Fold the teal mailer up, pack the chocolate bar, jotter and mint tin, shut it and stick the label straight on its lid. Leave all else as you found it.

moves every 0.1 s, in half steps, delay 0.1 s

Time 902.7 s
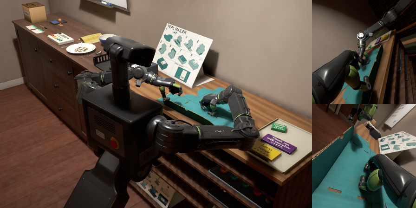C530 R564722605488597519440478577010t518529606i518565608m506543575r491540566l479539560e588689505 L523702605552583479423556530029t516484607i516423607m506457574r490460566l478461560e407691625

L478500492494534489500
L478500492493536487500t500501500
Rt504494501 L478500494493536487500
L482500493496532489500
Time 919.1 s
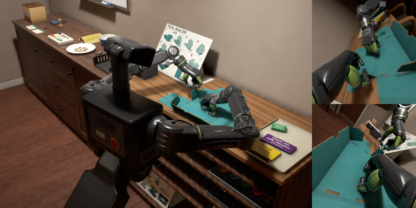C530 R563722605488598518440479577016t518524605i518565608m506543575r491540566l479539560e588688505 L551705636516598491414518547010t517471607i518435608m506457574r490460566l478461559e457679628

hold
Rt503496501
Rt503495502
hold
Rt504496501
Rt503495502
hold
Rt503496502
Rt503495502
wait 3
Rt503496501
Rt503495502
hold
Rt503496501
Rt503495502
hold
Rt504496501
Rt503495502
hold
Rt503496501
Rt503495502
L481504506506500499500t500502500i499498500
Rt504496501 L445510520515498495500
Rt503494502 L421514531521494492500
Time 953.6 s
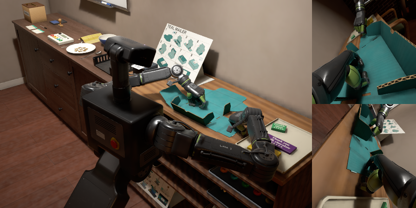C530 R595723566525593527455486588013t517527606i518567608m506543575r490540566l479539559e590683458 L555724617519598489421522557009t518470604i518435607m506457575r490460566l479461559e456692625

R494500511
hold
hold
R496502509
R494502509t501502499
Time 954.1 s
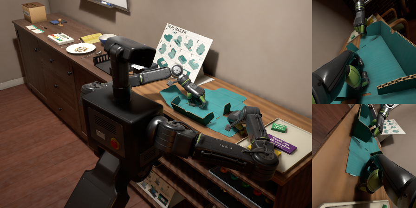C530 R594723567525593527455486588015t517526607i518567608m506543575r490540566l479539559e590683459 L555724617519598489421522557009t518470604i518435607m506457575r490460566l479461559e456692625

Lt503503502
R496502509
Rt502503498
Rt502504498
hold
R496496509t502505498
R496490509
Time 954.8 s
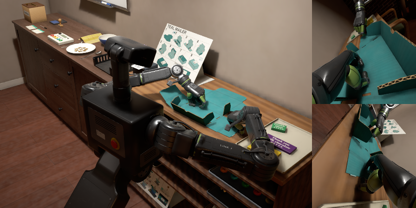C530 R594723567525593527455486588015t517525607i518567608m506543575r490540566l479539559e591683459 L555724617519598489421522557010t518471605i518435607m506457575r490460566l479461559e456692625

R494482511
R492476512t502506497
R490470512t502507497 Lt502502501
R489466515
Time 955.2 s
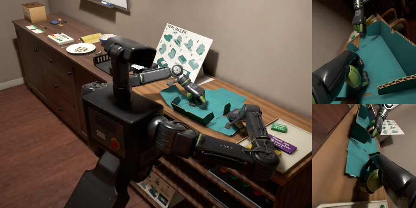C530 R594718567525593527455486588016t517525607i518567608m506543575r490540566l479539559e591682460 L555724617519598489421522557010t518471605i518435607m506457575r490460566l479461559e456692625

R486460519t503508496e505486515
R484458522500500502500e506486519
R481456524497500507500e507486525
R479454527496500511500t502506498
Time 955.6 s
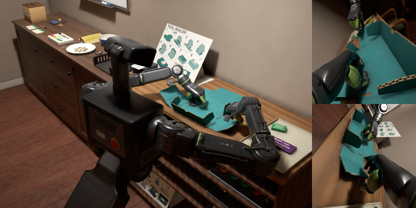C530 R590709570523594526455486588009t519531604i518567608m506543575r490540566l479539559e592679464 L555724617519597489421522557009t518470604i518435607m506457575r490460566l479461559e456692625

R479454529494500511500t499498502
R476458530494498511500t498495503
R470460535494498511500
R465464540494498511500
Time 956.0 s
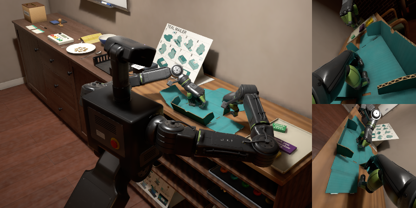C530 R585701575515596523455486588011t518529606i518567608m506543575r490540566l479539559e594676473 L555724617519598489421522557009t518470604i518435607m506457575r490460566l479461559e456692625

R464470542494498511500
R465472540494498511500
R484458522496500509500
R504446501e502470508 Lt501502502
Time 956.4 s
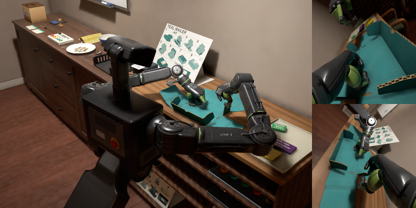C530 R577693583507598519455486588013t518528606i518567608m506543575r490540566l479539559e594674484 L555724617519598489421522557009t518470604i518435607m506457575r490460566l479461559e456692625

R507462496e500478500
R504488499 Lt501503502
Lt501503502
hold
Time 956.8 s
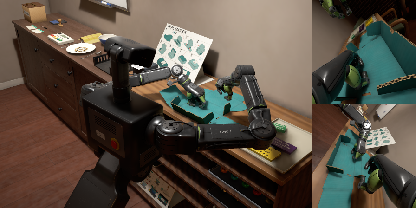C530 R578687582506598519456486589013t518528606i518567608m506543575r490540566l479539559e594671484 L555724617519598489421522557009t518471605i518435607m506457575r490460566l479461559e456692625

Lt502503503
hold
R501502504
R499502506 Lt501503502
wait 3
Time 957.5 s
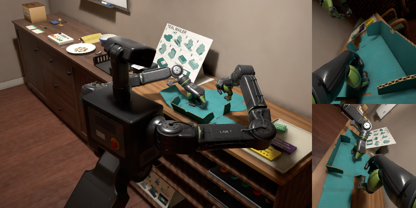C530 R578687582506598519456486589013t518528606i518567608m506543575r490540566l479539559e594671484 L555724617519598489421522557010t518471605i518435607m506457575r490460566l479461559e456692625

R524530479503500493500
R549562453507502484500
R557574441509502484500
R556572443507502484500
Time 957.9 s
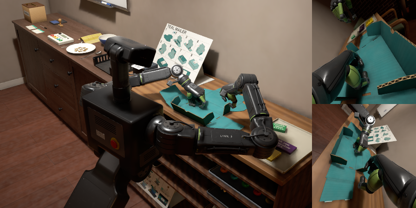C530 R588700572516596524456486588013t518527606i518567608m506543575r490540566l479539559e593676471 L555724617519598489421522557010t518471605i518435607m506457575r490460566l479461559e456692625

R551574451507502484500
R540576459505502487500
R524578477502502491500
R509578494e494510481
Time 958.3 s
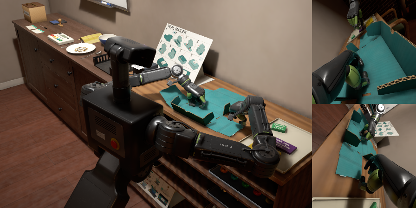C530 R596714564524593527456486589013t518527606i518567608m506543575r490540566l479539559e590681458 L555724617519598489421522557010t518471605i518435607m506457575r490460566l479461559e456692625

R503562504e496510493
R501538504500500500500
R499520504
R501508504
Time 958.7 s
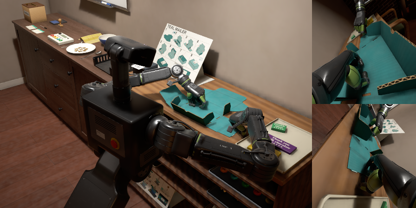C530 R596723564525593528456486588012t517528606i518567608m506543575r490540566l479539559e590682457 L555724617519597489421522557010t518471605i518435607m506457575r490460566l479461559e456692625

Lt502502502
hold
Ri499500500
R496506509
R491504514t501499502
R487502517t501498502
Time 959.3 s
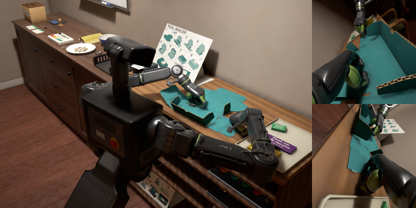C530 R596723565525593527456486588012t517528606i517567608m506543575r490540566l479539559e590683458 L555724617519597489421522557009t518470605i518435607m506457575r490460566l479461559e456692625

R487502517
R492502512 Lt502503502
R496504509
hold
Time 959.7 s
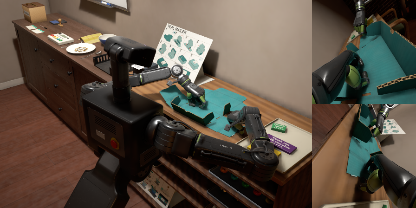C530 R594723567525593527456486589015t516525607i517567608m506543575r490540566l479539559e590683459 L555724617519597489421522557010t518471605i518435607m506457575r490460566l479461559e456692625

Rt502502499
hold
R498498509
R496492509t503503499
R496484509t503504498
R494476509
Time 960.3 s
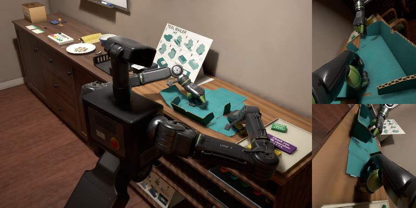C530 R594721567525593527456486589016t517525608i517567608m506543575r490540566l479539559e591683459 L555724617519598489421522557010t518471605i518435607m506457575r490460566l479461559e456692625

R492470510
R490466512t501505498
R487462515t501505498
R485458517t501505498
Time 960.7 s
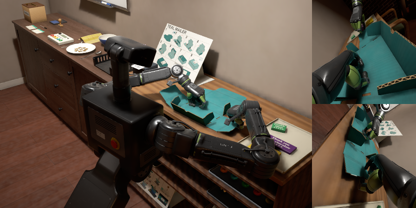C530 R592713568525593527456486588014t517526606i517567608m506543575r490540566l479539559e591681461 L555724617519597489421522557010t518471605i518435607m506457575r490460566l479461559e456692625

R482454522497500507500t501505498
R479454527496498511500
R474454532494498511500
R470456535492498512500e509478543
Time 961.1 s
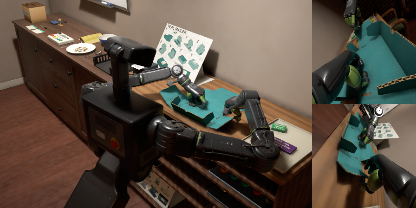C530 R587703573518595524456486588012t517528605i517567608m506543575r490540566l479539559e593679468 L555724617519597489421522557010t518471605i518435607m506457575r490460566l479461559e456692625

R467458538493498514500e508478547
R464462542495498513500t501503500
R462470545494498511500
R464472542494500511500t501501501
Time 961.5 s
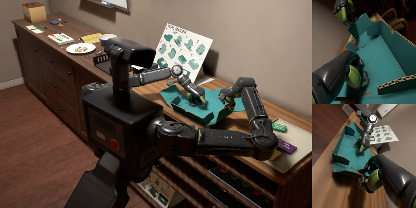C530 R579696581509598520455486588010t518530605i517567608m506543575r490540566l479539559e594675479 L555724617519598489421522557010t518471605i518435607m506457575r490460566l479461559e456692625

R482458522495500507500
R502446502t501500501
R507462496t500499500
R504488499t499498500
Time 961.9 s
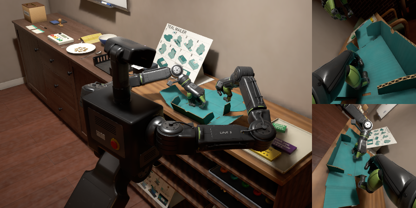C530 R578687582507598519456486589011t519530606i517567608m506543575r490540566l479539559e594671484 L555724617519597489421522557009t518470605i518435607m506457575r490460566l479461559e456692625

Rt499498500
R501500504t499498500
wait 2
R520526539494490501500t500498500i500501500 L495508495
R542550573488480502500 L495480485
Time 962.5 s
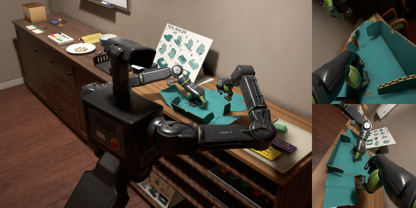C530 R579687582507598519455486588013t517527606i517567608m506543575r490540566l479539559e594672487 L555724617519598489421522557009t518470605i518435607m506457575r490460566l479461559e456692625

R547560586486476503500 L501474455
R541556577488476502500t500501500 L501484426t499499500e488496502
R529556559492480502500t500501500 L498508439t498498499e491508498
R521560543494486499500i500499499 L497528476e495518495
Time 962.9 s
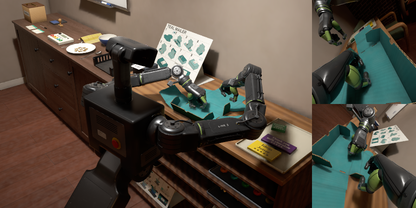C530 R589701601500600509440493580015t517526606i517568608m506543575r490540566l479539559e588674510 L556721606520597486421524557011t519473607i518435607m506457575r490460566l479461559e454692626

R513566522t500502500i501496499m500500498r500500499l500500499 L497542496e496526493
R504562507t499500500i500499500m500501500r499500500l500499500 L498546502e498524492
R502540500t500501500 L498548500
Rm500500501r500500501l500500501 L500548500
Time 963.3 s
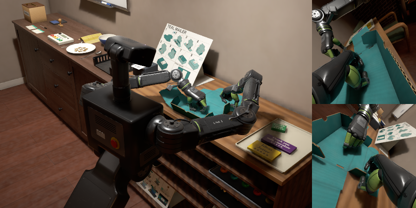C530 R590714604501600507436495577013t517527606i518566608m506544574r490540566l479539559e585679515 L555724605521597487421524556009t518470605i518435607m506457575r490460566l479461559e455693625

R505502503500500500500 L500548500496500501500t500501502
Rt500504500i500495500
Rt500505500
Ri501495500 Lt500503502
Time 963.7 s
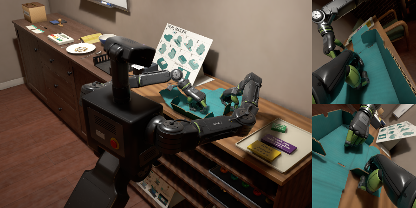C530 R591715605501600507436495577009t517530606i518564608m506543574r490540566l479539560e585679515 L555724605519598489420522556008t518469605i518435607m506457575r490460566l479461559e455693626

Ri501495500
Rt500501500i501495500 Lt499503503
Rt500501500i500495500 Lt499503503
Rt500503500i500495500 Lt499504503
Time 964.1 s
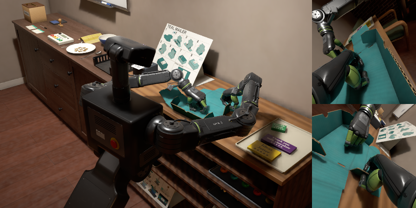C530 R591714605501600508436495577002t517533606i519557608m506543574r490540566l479539560e585679515 L555724605519598489420522556008t518469606i518435607m506457575r490460566l479461559e455693626

Rt500503500i500495500
Rt500504500i501495500
Rt500500499i500498499r500500499 Lt499504503
Rt501505497i501495496m500500498r500500498l500500498 L500546500
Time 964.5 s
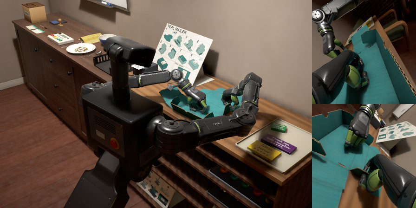C530 R591714604501600508436495577000t517536607i519552608m506543574r490540566l479539560e585679515 L555724605519598489420522556009t517470606i518435607m506457575r490460566l479461559e455693626

Rt501511493i502491492m500500497r500500497
Rt502513492i503489492m500500497r500500497l501500497
Rt501511494i502490494m500500497r500500497 Lt500504503
Rm500500497r500500497l501501497
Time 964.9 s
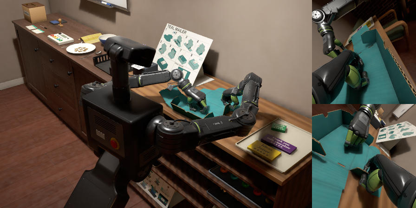C530 R591714605501600508436495577000t518537605i519552607m506544571r490540563l479539557e585679515 L555724605519597489420522556009t517470606i518435607m506457575r490460566l479461559e455693626

Rt501512494i502489493m500500497r500500497
Rt502514493i503487492m500500497r500500497l500500498 Lt499505504
R500498500t501511495i502490494m500500497r500500497l500500498
R497496496502500498500m500500497l500500498
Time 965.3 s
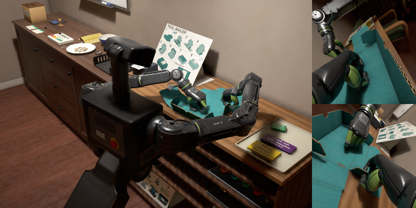C530 R590714605501600508436495577000t517537606i519552608m506544568r490540559l479540554e585679515 L555724605519597489420522556009t518470606i518435607m506457575r490460566l479461559e455693626

R494492493505500493500t502512493i503488492m500500497r500501498l500501498
R491490488507500492500t502513491i503486490m500500497
R487490484506502491500t502515491i503485489m500500497l500501499
R482488481508502490500m500501498r499501499l500501499
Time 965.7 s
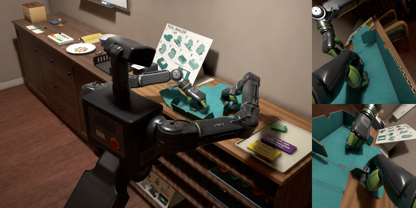C530 R589712603506599512436495577000t518538606i519552608m506544564r491541557l479541552e588679509 L556724605519597488420522556009t518470606i518435607m506457575r490460566l479461559e455693626

R477490476510500488500i503485489 Lt499506504
R474492473510500488500i503485488r499501499 Lt498506504
R470498474510500488500e514498450
R470504474510500488500 Lt497506504
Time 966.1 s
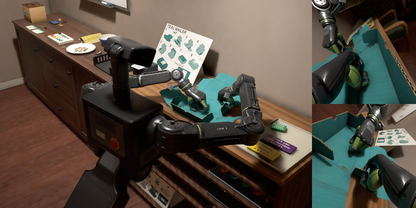C530 R585710598515597519437494577000t517538606i519552608m506545563r490542556l478542551e591680498 L556724605519597488420522556009t519470606i518435607m506457575r490460566l479461559e455693626

R472510473510500488500r500502499
R472518475510500488500
R477522480506500491500
R485522487503500493500
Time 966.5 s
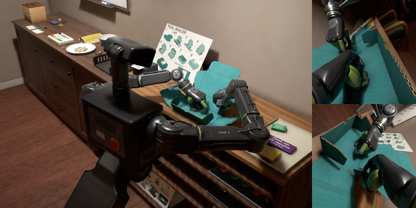C530 R579711593526592528436494577000t516538606i519552608m506545563r490543556l478542551e593681490 L555724605519597488420523556009t517470606i518435607m506457575r490460566l479461559e455693626

R491524494502500498500 Lt498507504
R497526496500500500500
R502524500
R502522502
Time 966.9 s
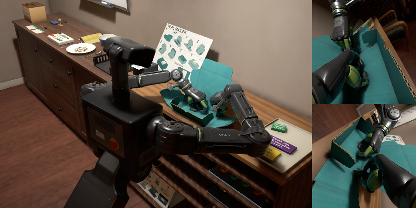C530 R577713592527591531436493577000t517538605i519552607m506545563r490543556l478542551e593682488 L555724604520597488420523556009t517470606i518435607m506457575r490460566l479461559e455693625

hold
hold
hold
R504522501
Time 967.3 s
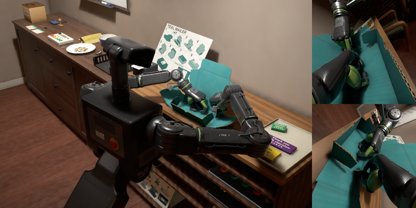C530 R577713592527591530436493577000t517538605i519552607m506545563r490543556l478542551e593682488 L555724604520597488420523556009t517470606i518435607m506457575r490460566l479461559e455693625

R502524498 Lt500507503
R501526496
R504524497t504514492i503486491
R506520499
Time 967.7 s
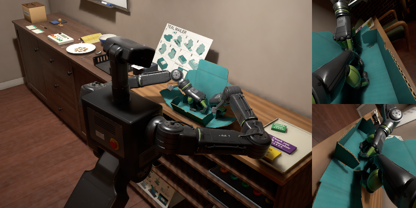C530 R576714590527591530436493577000t517538605i519552607m506545563r490543556l478542551e593683486 L556724604520597489420523556010t517471606i518435607m506457575r490460566l479461559e455693625

hold
hold
hold
hold
hold
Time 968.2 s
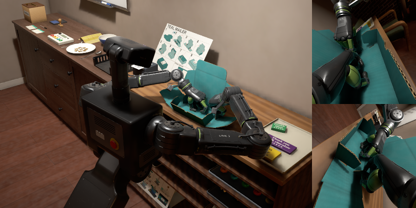C530 R576715590527591530436494577000t517538605i519551607m507545563r490543556l478542551e593683486 L556724604519597489420522556010t517471606i518435607m506457575r490460566l479461559e455693625

Lt500507503
L499546504t501507503
L497516505
L491476506t501506502
L479438515495502495500
L462416524t500499499
